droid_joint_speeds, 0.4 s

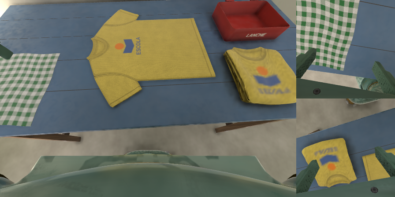R joints 169 73 -104 131 -104 142 -172, 348 -306 216, 0 0 -100, 0 100 0, 110. L joints 25 129 2 120 157 -93 53, 421 385 161, 0 0 -100, 0 -100 0, 110. Torso joints 134. Base. Head 0 66. Camera 227 0 339, 41 0 -91, 0 -100 0

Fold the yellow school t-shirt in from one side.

[0.00, 0.00, 0.00, 0.00, 0.00, 0.00, 0.00, 0.00, 0.01, 0.00, 0.00, 0.00, 0.00, 0.00, 0.00, 0.00, 0.000, 0.071, -0.087, 0.064, 0.00, 0.00]
